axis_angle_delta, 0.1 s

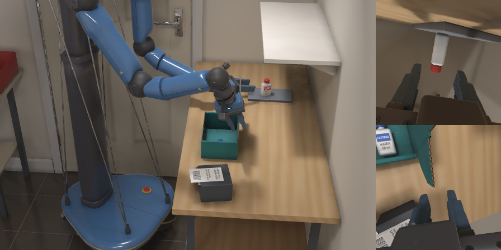R 661 -177 210, 25 29 -92, 89 32 34, 28. L 528 357 77, 73 65 -19, -67 75 0, 52. Base. Camera 1170 -1711 1241, -35 77 -54, 91 42 0

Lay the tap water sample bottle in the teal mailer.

right position: 0.0 0.0 0.0
left position: 1.2 1.1 -0.4; rotation: 0.30 -0.63 -0.71 0.7
base: 0.0 0.0 0.0
